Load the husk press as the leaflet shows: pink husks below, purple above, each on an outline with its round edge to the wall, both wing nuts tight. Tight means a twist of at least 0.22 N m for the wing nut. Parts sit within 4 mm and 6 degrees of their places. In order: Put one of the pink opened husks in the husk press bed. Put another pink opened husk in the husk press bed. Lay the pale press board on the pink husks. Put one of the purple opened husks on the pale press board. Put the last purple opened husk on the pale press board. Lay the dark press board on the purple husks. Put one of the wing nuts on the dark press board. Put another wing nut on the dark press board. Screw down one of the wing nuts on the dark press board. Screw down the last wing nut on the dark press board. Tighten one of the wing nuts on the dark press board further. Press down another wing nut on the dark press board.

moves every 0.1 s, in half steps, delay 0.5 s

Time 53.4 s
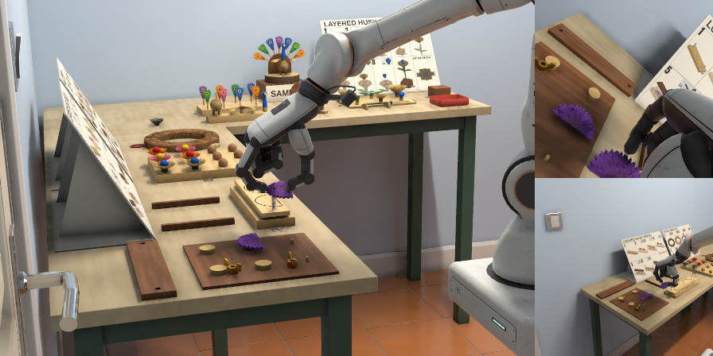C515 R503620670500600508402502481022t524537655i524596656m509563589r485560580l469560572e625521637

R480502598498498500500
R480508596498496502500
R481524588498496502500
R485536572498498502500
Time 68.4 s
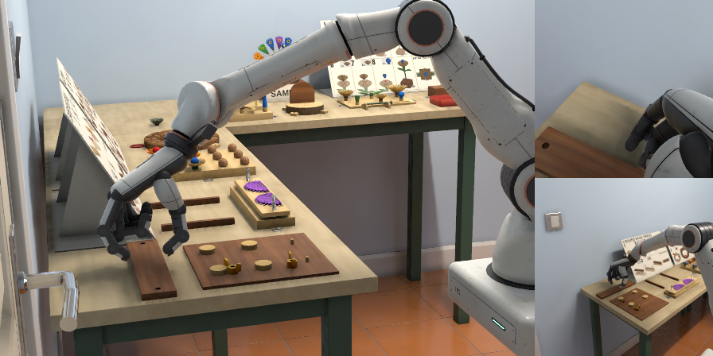C515 R445634620508596473403501477034t522528662i522605663m509562605r486557594l469555584e569538642

R502506500
hold
R502500500
R502500500t500500499i501497495
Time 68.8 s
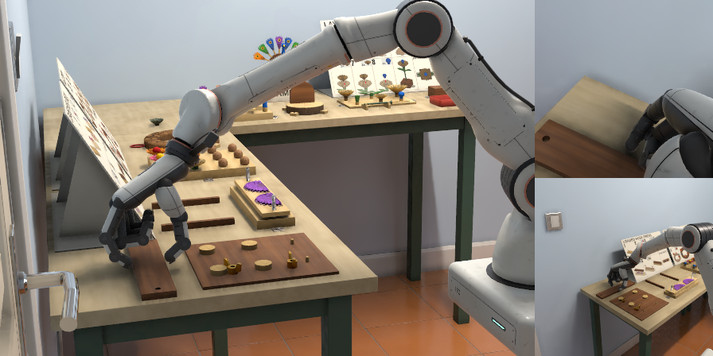C515 R446637620508596473403501477034t522528662i522605663m509562605r486557594l469555584e568539642

Ri502495493
Ri501495495
Ri501496498
Rt500503500i500499500
Rt501511498i501494498m500500497r500501497l501501498
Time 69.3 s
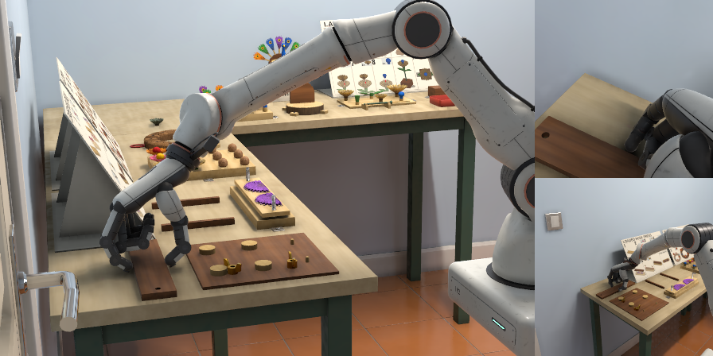C515 R446639620508596473403501477034t522528662i522605663m509562605r486557594l469555584e568539643

Rt501518496i502488496m500499495r500500496l501501496
Rt501518496i502486495r500500496
Rt501517495i503484493m500500495r500500496l501501496
Rt501517491m500500495r500500496l501501497
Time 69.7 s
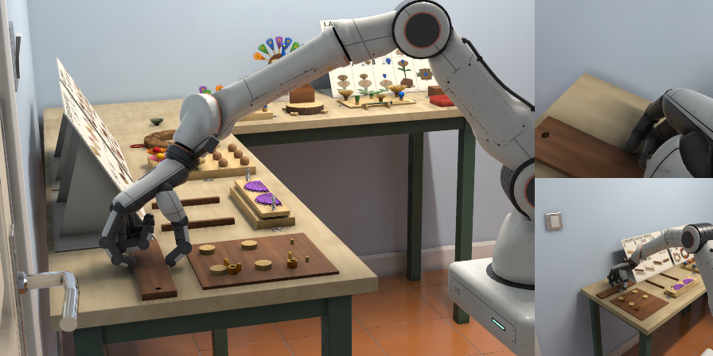C515 R446639620508596473403501477032t522527661i523600657m509562605r486557594l469555584e568539642

Rm500500496r500500496l500501497
Rm500500496r499501496l500501497
Rt501518494i502484494m500500496r499501496l500501497
Rm500500496r500501496l500501497
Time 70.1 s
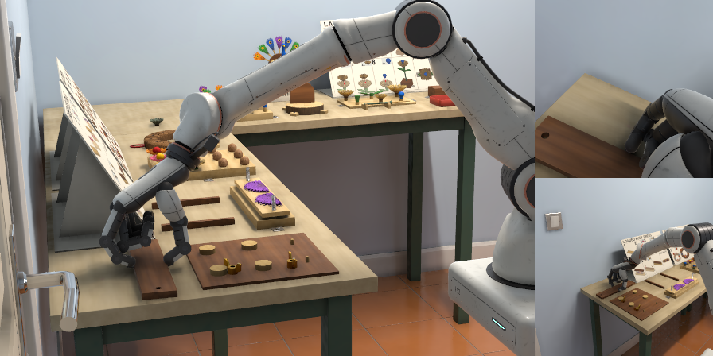C515 R446639620508596473403502477028t523531661i524600657m509561601r486557590l470556581e568539642

Rm500501496r500501497l500501497
R502496500
Rm500502498r499502498
R502496500
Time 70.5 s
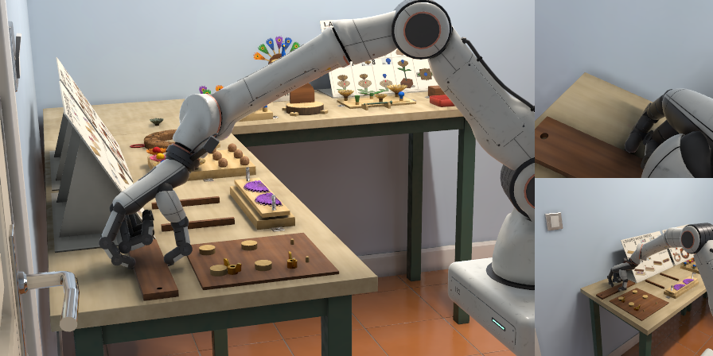C515 R446640620508596473403502477030t523529658i524600657m509562595r486557585l470558577e567539642

hold
hold
R502486500
R506472502
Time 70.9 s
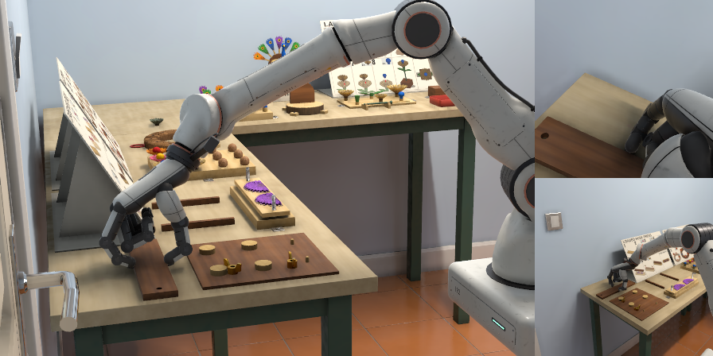C515 R446639620508596473403501477030t523529659i524600657m509563590r486559581l469559573e568539642

R530454509
R556444515
R576440519
R584446523
R583452537
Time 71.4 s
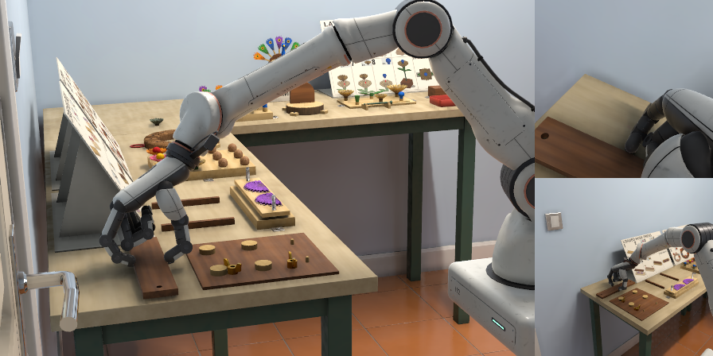C515 R446638620508596473403501477031t523529659i524600657m509564589r485560580l469559573e568539642

R577460551
R561474571
R549486589
R538496597
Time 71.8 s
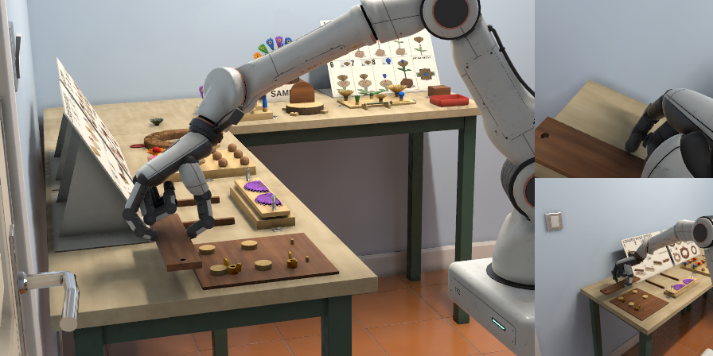C515 R459626624506596473403500478031t523529659i524600657m509564589r485560580l469559573e580531643

R532498599
R530500601
R528500600
R528500600
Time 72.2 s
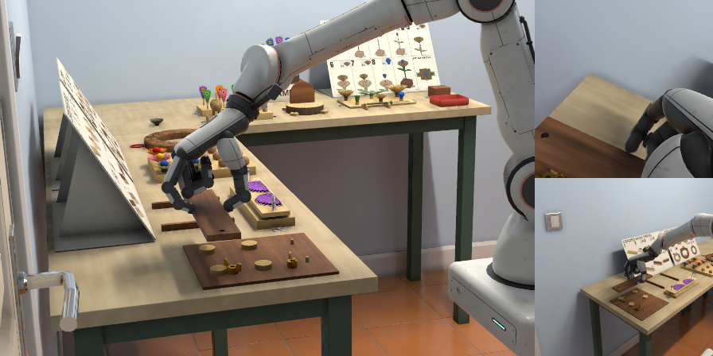C515 R473619636506596473403500478031t523529659i524600657m509564589r485560580l469559573e595525644

R530500599
R530502601
R528500600
R530500599t501518495i503484493r500502499
